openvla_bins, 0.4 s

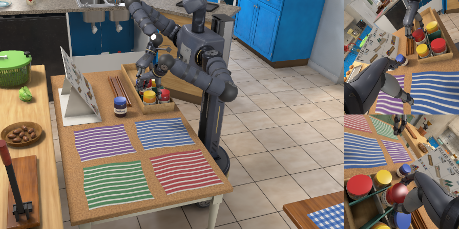R -145 -197 2005, -5 85 52, -59 39 -71, 58, tips 16 11 124, 24 84 126, 6 84 125, -11 43 56, -22 42 50. L -98 -108 1745, -5 85 52, 70 40 -59, 96, tips 15 12 123, 21 -106 124, 4 -106 125, -13 -107 122, -28 -104 102. Base. Camera 1035, 5 -85 -52

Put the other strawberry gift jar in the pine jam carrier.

127 145 139 128 128 128 116 128 128 128 128 128 128 128 128 128 128 128 128 128 128 128 128 128 128 128 128 128 255 128 128 128 128 128 128 128 128 128 128 128 128 128 128 128 128 128 128
